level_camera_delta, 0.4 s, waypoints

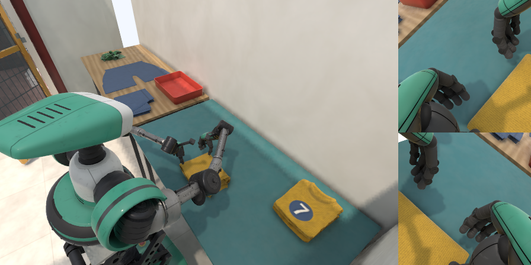R 17 852 815, -7 99 -15, -67 6 74, 44, tips 15 17 125, 21 76 126, 4 76 125, -12 77 122, -28 79 109. L -108 850 759, 18 98 -4, 11 -7 -99, 45, tips 15 -17 124, 21 -76 125, 4 -77 125, -12 -77 121, -27 -79 109. Base. Camera 1717, -1 66 75, 100 2 0

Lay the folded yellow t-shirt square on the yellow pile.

R495511506499500500499t500500500i500499500m500499500r500500500l500500500 L501513501498482498501t500500500i500500500m500500500r500500500l500500500 B500500500
